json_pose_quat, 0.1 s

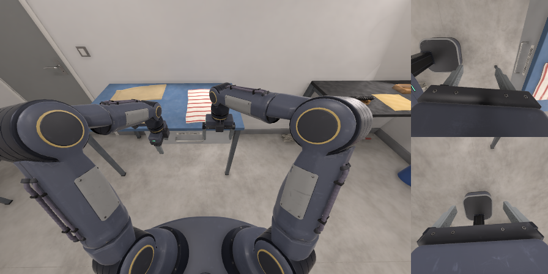R 481 -61 446, 0 0 -100, 0 -100 0, 110. L 481 206 387, 5 0 -100, 99 -9 5, 75. Base. Camera 52 0 930, 66 -1 -75, -1 -100 0
{"right": {"position": [0.481, -0.061, 0.446], "rotation": [0.000, 1.000, 0.000, -0.001], "gripper": 0.110}, "left": {"position": [0.481, 0.206, 0.387], "rotation": [0.017, 0.739, 0.673, 0.019], "gripper": 0.075}, "base": [0.000, 0.000, 0.000]}

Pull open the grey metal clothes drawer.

{"left": {"position": [0.483, 0.203, 0.378], "rotation": [0.019, 0.706, 0.708, 0.016]}}
